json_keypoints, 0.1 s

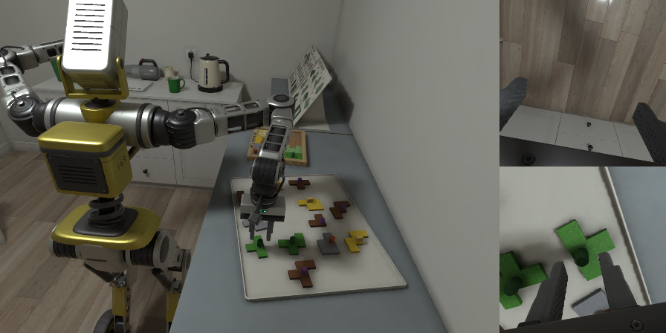R -112 -464 54, 0 0 -100, -4 100 0, 34. L 469 254 195, 0 0 -100, 0 100 0, 110. Base. Camera -693 -462 644, 84 5 -54, 9 -99 4
{"right": {"points": [-111.8, -463.5, 174.2, -110.8, -490.5, 54.2, -112.9, -436.7, 54.2]}, "left": {"points": [469.1, 253.8, 314.6, 469.2, 318.8, 194.6, 469.3, 188.8, 194.6]}, "base": [0.0, 0.0, 0.000]}

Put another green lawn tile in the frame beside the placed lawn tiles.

{"right": {"points": [-111.3, -464.9, 161.2, -110.3, -491.8, 41.2, -112.4, -438.0, 41.2]}, "left": {"points": [469.1, 253.8, 314.6, 469.2, 318.7, 194.6, 469.2, 188.7, 194.6]}, "base": [-0.1, 0.0, 0.000]}
